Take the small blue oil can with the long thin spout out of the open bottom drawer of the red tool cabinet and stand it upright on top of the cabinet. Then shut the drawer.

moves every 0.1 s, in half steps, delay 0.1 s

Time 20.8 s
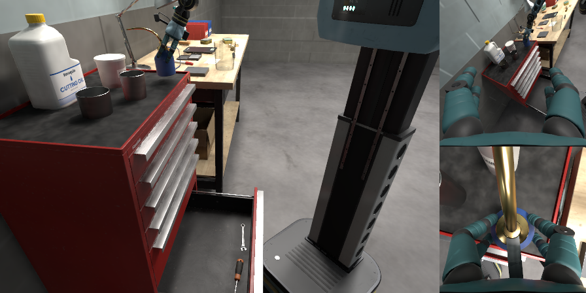C531 R443560525450587494489500599044t519470630i519530631m481539631r481460631e527460524 L524473354445539574583539541112t519566631i519434631m481434631r481566631e604510318

Ri502465487m502459486r502542486
Ri502465487m502459486r502542486
Ri502465487m502459486r502542486
R504496501i502465487m502459486r502542486
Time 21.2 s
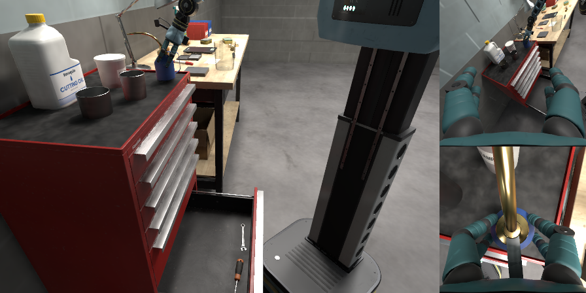C531 R443563525450586495489500599044t519470630i519530631m481539631r481460631e526461524 L524474354445539574583539541112t519566631i519434631m481434631r481566631e604510318

R504498501i502465487m502459486r502542486
R504502501i502465487m502459486r502542486
R504506499i502465487m502459486r502542486
R504508499i502465487m502459486r502542486
R504510499i502465487m502459486r502542486
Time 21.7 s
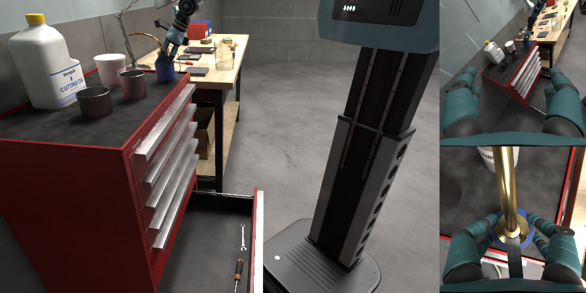C531 R443564525450586495489500599044t519470630i519530631m481539631r481460631e526462524 L524473354445539574583539541112t519566631i519434631m481434631r481566631e604510318

R504510499i502465487m502459486r502542486
R504510501i503465487m503459486r503542486
R504496499i503465487m503459486r503542486
Ri503465487m503458486r503542486
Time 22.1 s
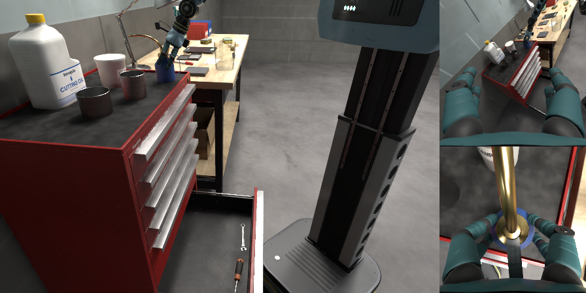C531 R444565525449586495489500599044t519470630i519530631m481539631r481460631e525463524 L524473354445539574583539541112t519566631i519434631m481434631r481566631e604510318

Ri503465487m503458485r503543485
Ri503465487m503459486r503542486
Ri503465487m503459486r503542486
Ri503465487m503459486r503542486
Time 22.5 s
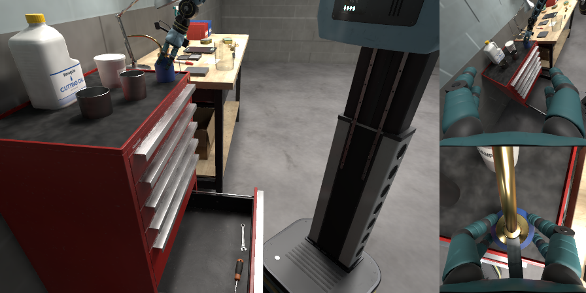C531 R443565525450586495489500599044t519470630i519530631m481539631r481460631e525463524 L524474354445539574583539541112t519566631i519434631m481434631r481566631e604510318

R504498501t499519495i502468489m502462488r502538488
Rt499509499i501485497m501482498r501518498
Rt500499500i500501500m500501500r500499500
Rt500498500i500503500m500503500r500498500
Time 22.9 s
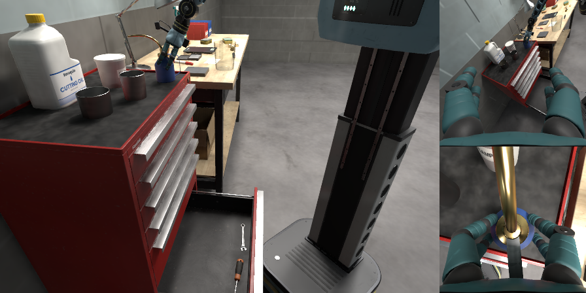C531 R443565525450586495489500599047t519469631i519531631m481540631r481459631e525463524 L524473354445539574583539541112t519566631i519434631m481434631r481566631e604510318

R504498499t500496500i500504500m500504500r500496500
Rt500484500i500516500m500512500r500488500
Rt500472499i500528499m500522499r500478499
Rt500480500i500521500m500515500r500485500
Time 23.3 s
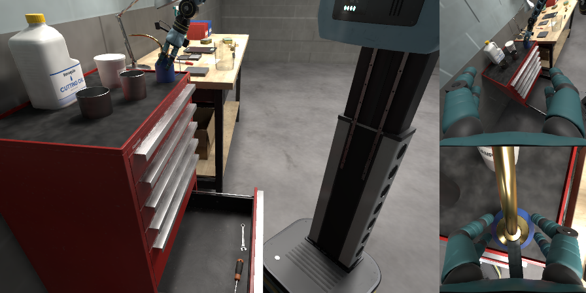C531 R443565525450586495489500599078t519452631i519546631m481552632r481447632e525463524 L524474354445539574583539541112t519566631i519434631m481434631r481566631e604510318

Ri500511500m500505500r500496500
Rt499499501m500498500
hold
Rr500502500
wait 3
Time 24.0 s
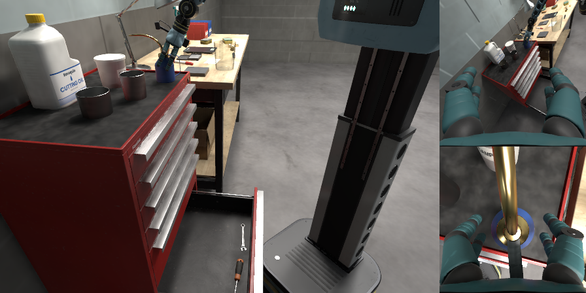C531 R443565525450586495489500599098t518443631i519557631m481557631r481444631e525463524 L524473354445539574583539541112t519566631i519434631m481434631r481566631e604510318

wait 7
R506496500
R506494500
hold
hold
hold
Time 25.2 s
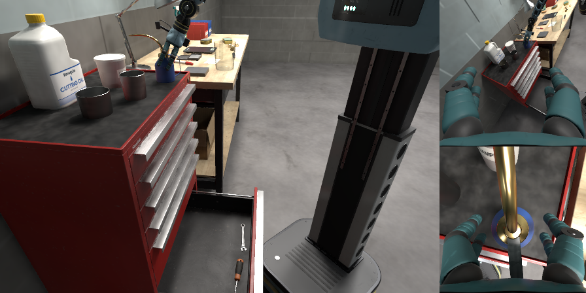C531 R444564525450586495489500599098t518443631i519557631m481557631r481444631e526462524 L524473354445539574583539541112t519566631i519434631m481434631r481566631e604510318

R521494501
R540490504
R570482506
R591482507
R606500500
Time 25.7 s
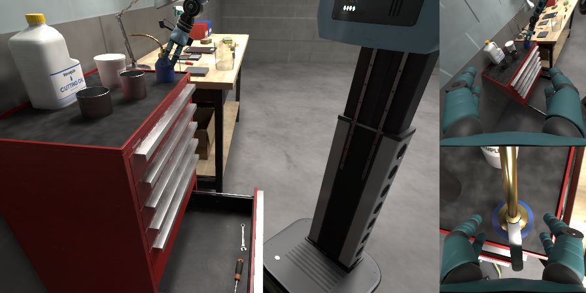C531 R453562526450586495489500599098t518443631i519557631m481557631r481444631e532457525 L524474354445539574583539540112t519566631i519434631m481434631r481566631e604510318

R611524491
R608552479
R602572472t500505500i500495500m500495500r500505500
R597584468t500511500i500489500m500489500r500511500
